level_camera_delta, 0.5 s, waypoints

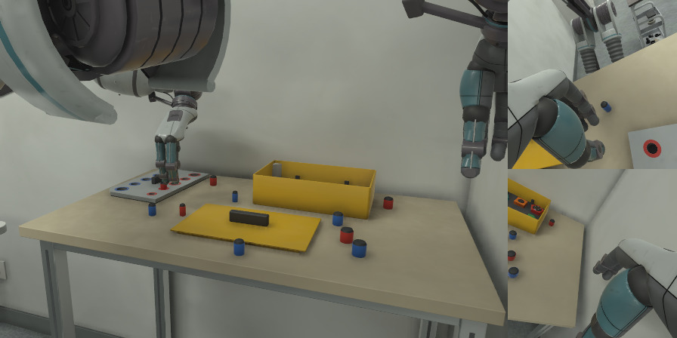R 309 114 544, 0 100 0, 58 0 81, 119, tips 21 -14 152, 30 130 154, 6 130 155. L -202 270 990, 1 100 -1, 8 1 100, 26, tips 22 -35 153, 30 -81 155, 6 -81 154. Base. Camera 351, 0 25 97, 100 -2 0

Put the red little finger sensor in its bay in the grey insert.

R500500500500500500500 L536510428501517501501t500501500i500500500m500499500 B500500500
